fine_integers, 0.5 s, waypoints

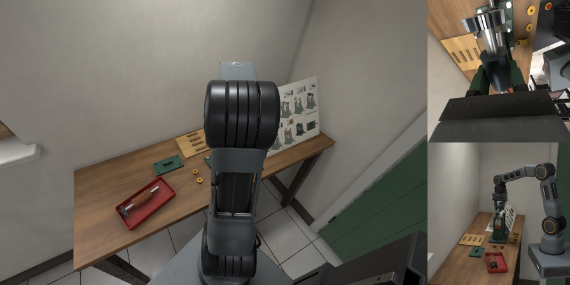R 338 -306 995, 0 1 -100, -95 31 0, 39. Base. Head -45 46. Camera -3 109 1443, 49 -49 -72, -71 -70 0
33788,-30552,99458,-18435,25428,100,3950,0,0,0,-7897,8006

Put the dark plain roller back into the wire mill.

33746,-30558,95187,-18373,25578,70,0,-5,-1,-3,-7892,8005
